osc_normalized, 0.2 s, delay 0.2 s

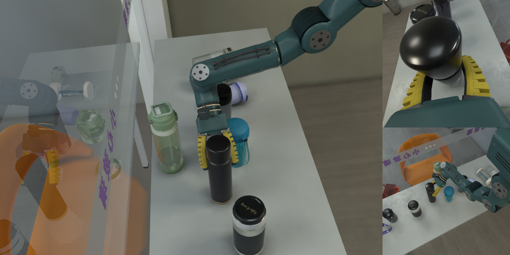R 392 186 891, -8 78 -61, 99 11 0, 60. Camera 423 845 1705, 3 -70 -71, -99 5 -9

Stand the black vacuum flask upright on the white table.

[0.000, -0.004, 0.109, 0.000, 0.000, 0.000, 0.11]
